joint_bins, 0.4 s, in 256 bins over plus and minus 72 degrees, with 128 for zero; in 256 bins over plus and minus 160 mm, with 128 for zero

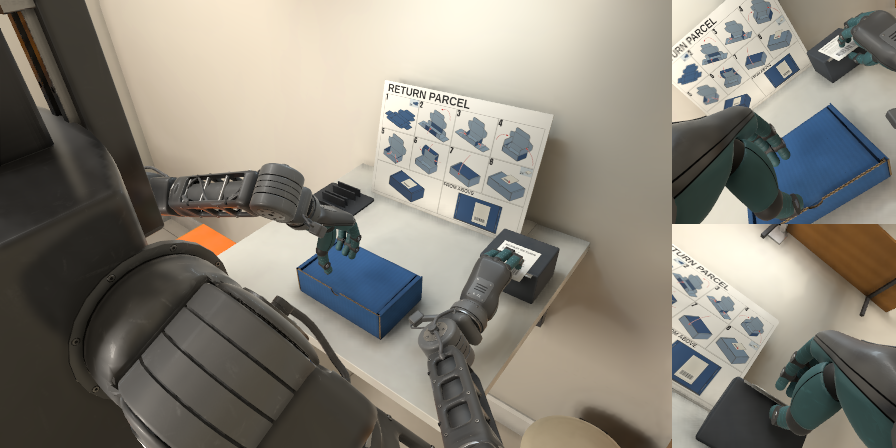R joints 22 33 -54 85 -81 -47 122, 651 -191 898, 89 0 -45, 45 0 89, 19, tips 15 32 123, 21 66 125, 4 66 125, -12 67 121. L joints 44 30 -67 123 18 -97 71, 442 37 951, -1 0 -100, -100 2 1, 43, tips 15 -18 124, 21 -76 126, 4 -76 125, -13 -77 122. Torso joints 392. Base. Camera -43 -448 1525, 58 57 -58, 66 -74 -8

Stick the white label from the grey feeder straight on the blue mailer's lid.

128 128 128 128 128 128 128 32 128 129 129 128 125 128 128 124 129 128 124 128 128 128 128 128 128 128 128 115 128 128 128 128 128 128 128 128 128 128 128 128 128 128 128 128
